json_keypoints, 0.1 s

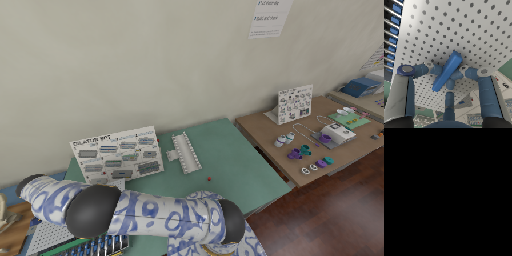R 338 530 104, 0 -1 -100, 100 1 0, 11, tips 0 -18 133, 6 9 129, -6 9 128. Base. Camera 17 124 769, 67 -25 -70, -34 -94 0
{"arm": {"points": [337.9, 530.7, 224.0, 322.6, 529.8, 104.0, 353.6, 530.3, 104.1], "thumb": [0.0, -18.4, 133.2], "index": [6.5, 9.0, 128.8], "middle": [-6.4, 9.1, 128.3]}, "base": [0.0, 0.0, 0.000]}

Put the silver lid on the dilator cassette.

{"arm": {"points": [337.8, 531.2, 215.1, 328.2, 531.3, 95.1, 348.2, 531.5, 95.1], "thumb": [0.0, -1.1, 120.9], "index": [-4.0, -2.2, 117.3], "middle": [3.5, -2.1, 117.8]}}
